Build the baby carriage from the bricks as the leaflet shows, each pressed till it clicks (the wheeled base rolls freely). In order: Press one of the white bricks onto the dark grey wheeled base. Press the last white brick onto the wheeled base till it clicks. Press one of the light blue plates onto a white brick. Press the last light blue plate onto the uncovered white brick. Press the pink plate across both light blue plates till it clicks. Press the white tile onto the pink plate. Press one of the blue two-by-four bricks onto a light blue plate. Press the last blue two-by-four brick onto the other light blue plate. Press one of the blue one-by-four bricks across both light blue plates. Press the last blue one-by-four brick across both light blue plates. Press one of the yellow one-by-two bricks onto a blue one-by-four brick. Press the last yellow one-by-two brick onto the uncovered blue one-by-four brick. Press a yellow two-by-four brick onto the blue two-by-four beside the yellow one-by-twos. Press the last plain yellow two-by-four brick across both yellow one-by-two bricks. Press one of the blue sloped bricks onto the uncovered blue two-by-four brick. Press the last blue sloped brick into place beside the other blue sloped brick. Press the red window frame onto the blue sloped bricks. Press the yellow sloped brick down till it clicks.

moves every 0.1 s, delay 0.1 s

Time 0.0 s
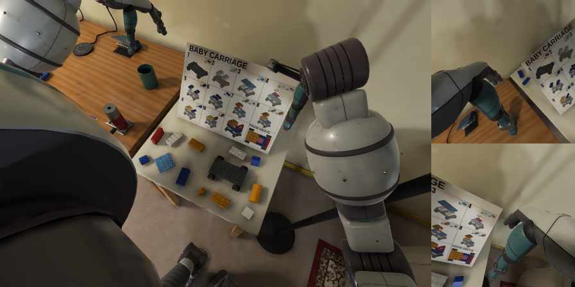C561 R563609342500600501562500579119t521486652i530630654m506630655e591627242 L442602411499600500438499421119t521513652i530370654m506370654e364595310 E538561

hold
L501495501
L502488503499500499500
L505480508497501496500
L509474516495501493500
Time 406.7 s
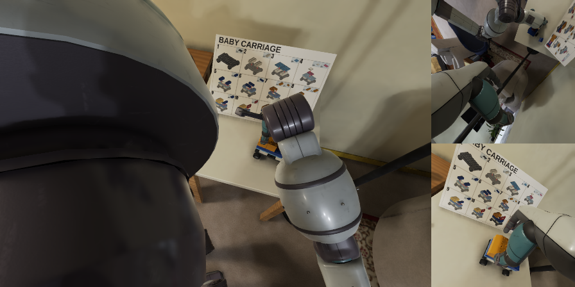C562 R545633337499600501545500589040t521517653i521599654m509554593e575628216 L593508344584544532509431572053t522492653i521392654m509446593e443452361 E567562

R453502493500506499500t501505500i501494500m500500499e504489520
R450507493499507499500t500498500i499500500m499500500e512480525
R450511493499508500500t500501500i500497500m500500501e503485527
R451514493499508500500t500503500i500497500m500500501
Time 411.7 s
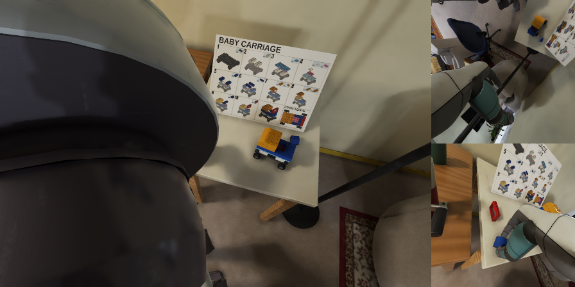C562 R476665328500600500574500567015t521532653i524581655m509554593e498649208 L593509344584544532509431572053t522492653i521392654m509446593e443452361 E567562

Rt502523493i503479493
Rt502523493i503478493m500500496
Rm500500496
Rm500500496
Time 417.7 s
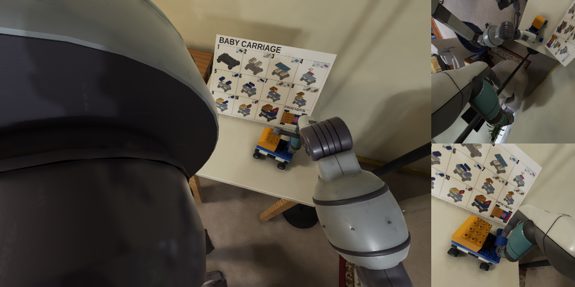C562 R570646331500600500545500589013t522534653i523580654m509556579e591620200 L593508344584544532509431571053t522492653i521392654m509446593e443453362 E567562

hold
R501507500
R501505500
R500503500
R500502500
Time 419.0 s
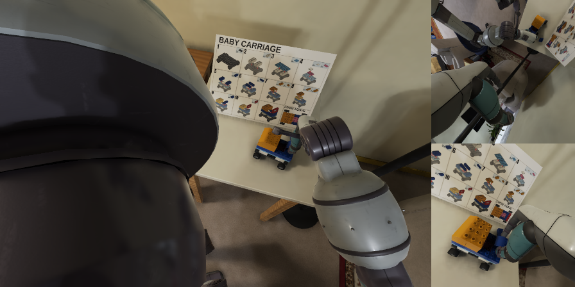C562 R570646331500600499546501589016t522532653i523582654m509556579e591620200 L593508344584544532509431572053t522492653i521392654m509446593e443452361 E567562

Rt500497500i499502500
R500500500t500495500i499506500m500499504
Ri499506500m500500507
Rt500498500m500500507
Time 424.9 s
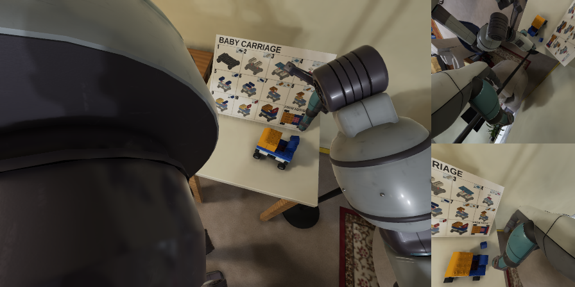C562 R573608336501600501575498567049t522507653i522599648m509554593e599602222 L593508344584544532509431572053t522492653i521392654m509446593e443452361 E567562

R513513520500515499500t502511484i502492493e510473517
R512533518501517499500t502509483i501491497e505481514
R509547513501519498500t501509489i501490500e503484512
R507550509501519498500t500509496i500495500e502482513
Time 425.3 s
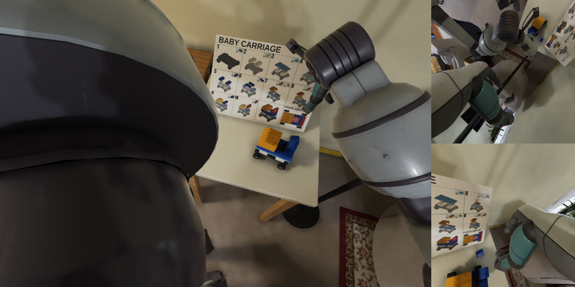C562 R578611344503600501588497548028t524522638i525588635m509554593e603589231 L593508344584544532509431572053t522492653i521392654m509446593e443452361 E567562

R505551506501519498500t500510499i501495500e496491514
R503552505501519498500e486510514
R501553503501519499500t500502500e477525513
R501552503501519498500t500501500e474529512
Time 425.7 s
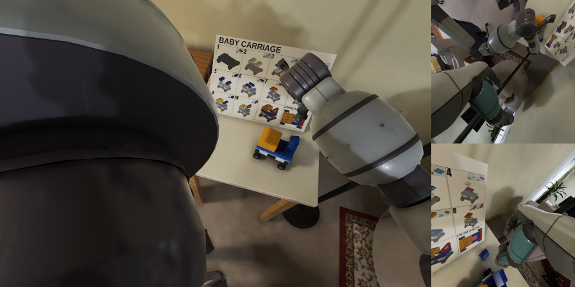C562 R581633347506600501598494521014t524533634i526580635m509554593e601587237 L593509344584544532509431572053t522492653i521392654m509446593e443452361 E567562

R501551502500518498500t500502500e473527512
R499549501500516498500t500500499e474525511
R500538500500510499500t500502499i500497499m500500499e481518506
R500527500500504499500t500501500i499500500m499500500e488511501
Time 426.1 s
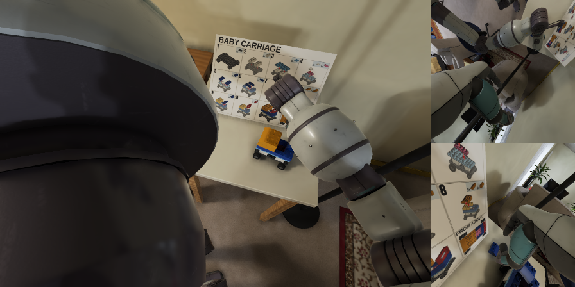C562 R581654348508600499600492495012t524535633i526579635m509554593e590598241 L593508344584544532509431572053t522492653i521392654m509446593e443452361 E567562

R500513500501501499500t500501500i500499500e495505500
Rt500502500i500502500
R499501500i500501500
hold
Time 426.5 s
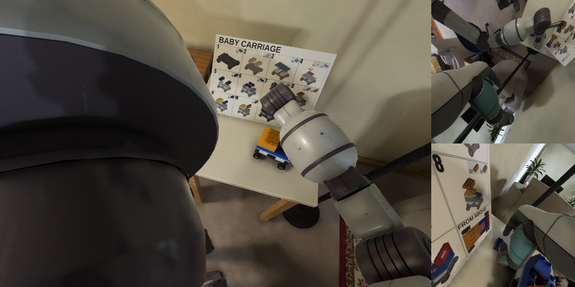C562 R581662348508600500599492491010t524536633i526578635m508554593e587602242 L593508344584544532509431572053t522492653i521392654m509446593e443452362 E567562

Rm501500500
R500504501500500501500
R500508501
R500511500
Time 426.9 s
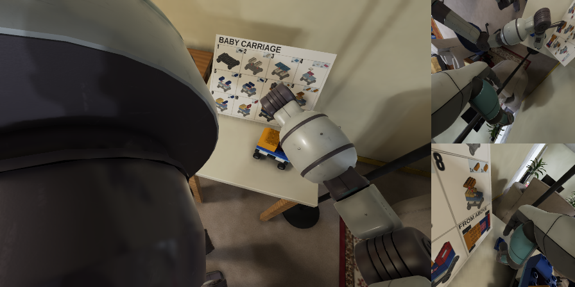C562 R581663348508600500599492491009t524537633i526579635m509554593e587602242 L593508344584544532509431572053t522492653i521392654m509446593e443452361 E567562

R500510500
R501508500
R500505500
R500503500
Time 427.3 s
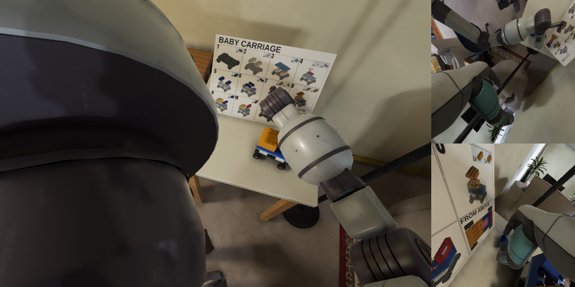C562 R582667348508600500599492491009t524537633i526579635m509554593e585603242 L593508344584544532509431572053t522492653i521392654m509446593e443452361 E567562

hold
Rt500499501
hold
Rt500500501i500499500
R500500500t500503501i500496501
hold
R500500500t500504501i500501500
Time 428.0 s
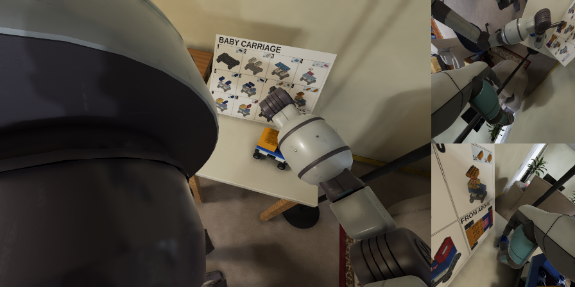C562 R581667349508600500599492491007t524539633i526578636m509554593e585604242 L593508344584544532509431572053t522492653i521392654m509446593e443452362 E567562

Rt500501499i500498498
Rt501502498i501496497m500500497
Rt501503498i502493497m500499496
R500500500t501504498i501494498m500499496
Rm500500496
Rt500505498m500500496
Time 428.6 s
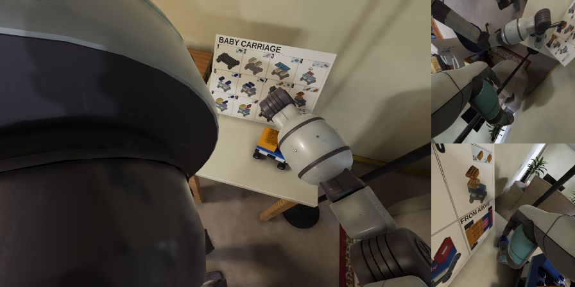C562 R581667349508600500599492491007t524539633i527578635m509554589e585604242 L593508344584544532509431572053t522492653i521392654m509446593e443452361 E567562

Rm500500496
R500499500
R500492500500498500500m500500496
R500484500500495500500e510490497
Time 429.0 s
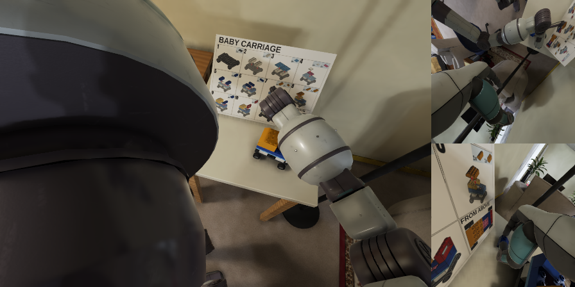C562 R581666349508600500599492491007t524539633i526578636m509554584e585604242 L593508344584544532509431572053t522492653i521392654m509446593e443452361 E567562

R500482500500489501500m500500496e516487493
R500485499500484501500e520487488
R500490498499481500500m500501498e521489485
R501490499500481500500e520490484
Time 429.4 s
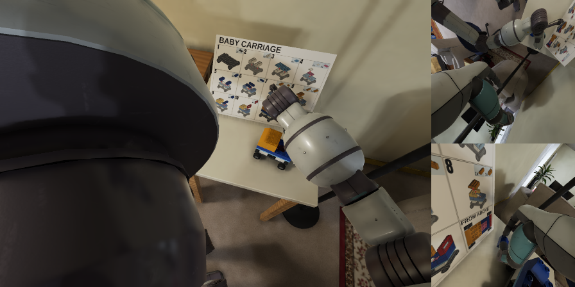C562 R581661348507600500600493506007t524539633i526578636m509554580e591599239 L593509344584544532509431572053t522492653i521392654m509446593e443453362 E567562

R500491499500481501500e513500479
R500490499500481501500e511503478
R499491499500480501500
R501491499500480500500
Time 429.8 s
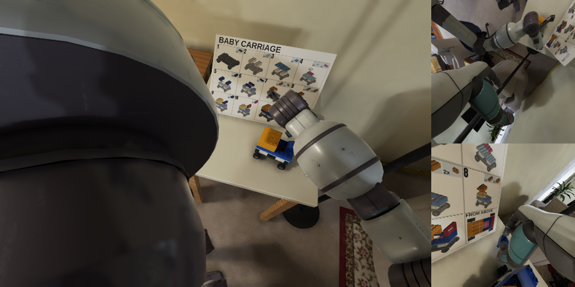C562 R581656348507600502594493533007t524539633i526578636m509555579e597598231 L593508344584544532509431572053t522492653i521392654m509446593e443453362 E567562

R501490499501481500500
R500491498501481501500e518485482
R499491498500481501500
R500491499500481501500
